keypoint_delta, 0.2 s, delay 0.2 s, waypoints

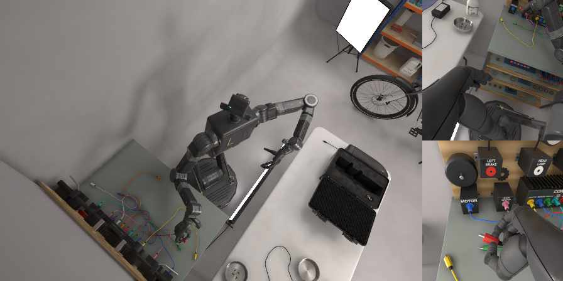R 45 1599 189, 23 84 -48, -90 0 -44, 0, tips 18 37 105, 18 58 107, 7 45 63, -10 43 56, -22 42 51. L 542 1462 698, -68 66 31, 18 -27 95, 96, tips 15 12 123, 21 -106 124, 4 -106 125, -13 -107 122, -28 -104 102. Base. Camera 1720, 11 87 48, 99 -13 0

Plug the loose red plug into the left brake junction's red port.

R509470463403500479401500509t505527479i507472478m500499501r500499500l501500501 L500500500500500500500500500 B500500500
